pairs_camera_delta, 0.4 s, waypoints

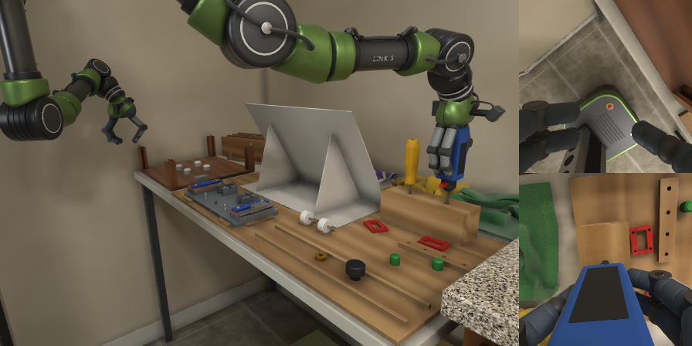R 392 -13 720, 5 96 27, -82 20 -54, 35, tips 0 -27 145, 12 25 145, -12 25 145. L -440 -98 1163, 4 96 27, 99 -1 -12, 40, tips 0 29 129, 12 -28 131, -12 -28 131. Base. Camera 366, -5 -96 -28

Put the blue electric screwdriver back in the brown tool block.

R: position x=+0 y=+4 z=+1 grip=-15 thumb thumb_x=+0 thumb_y=+39 thumb_z=-18 index index_x=+0 index_y=-34 index_z=-15 middle middle_x=+0 middle_y=-33 middle_z=-14 | L: position x=+0 y=+0 z=+0 grip=-1 thumb thumb_x=+0 thumb_y=+0 thumb_z=+0 index index_x=+0 index_y=+0 index_z=+0 middle middle_x=+0 middle_y=+0 middle_z=+0 | base forward=+0 left=+0 turn_left=+0.0
